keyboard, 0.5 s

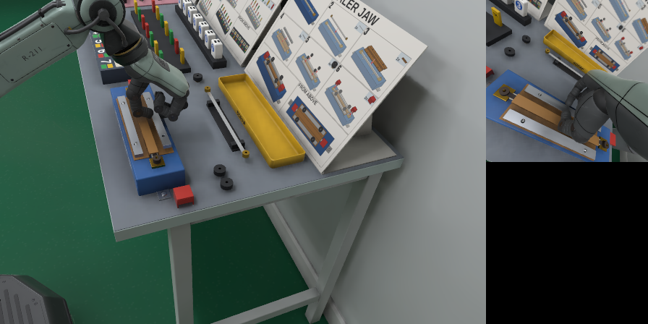R -145 509 667, -20 98 -6, 93 21 31, 2, tips 23 40 129, 25 69 131, 8 52 77, -13 50 69. Base. Camera 1361, 5 68 73, 100 -7 0

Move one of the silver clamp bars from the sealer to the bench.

> r17 x2 middle 0 1 0 ring 0 2 -1
